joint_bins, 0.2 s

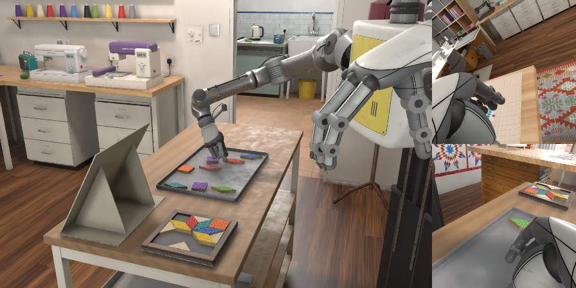R joints 16 71 -31 83 118 -87 -69, 394 -499 51, -46 10 -88, 21 98 1, 27, tips 15 21 123, 17 81 124, 7 47 80, -11 44 71. L joints -14 81 56 128 91 -96 27, 404 540 482, 0 0 -100, -100 0 0, 104, tips 9 10 133, 25 -112 135, 7 -113 135, -11 -113 131. Torso joints 823. Base. Camera 645 952 651, -13 -93 -35, -99 14 0

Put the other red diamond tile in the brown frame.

134 128 122 106 124 110 98 66 128 128 128 128 128 128 128 128 128 128 128 128 128 128 128 128 128 128 128 255 128 128 128 128 128 128 128 128 128 128 128 128 129 128 128 128
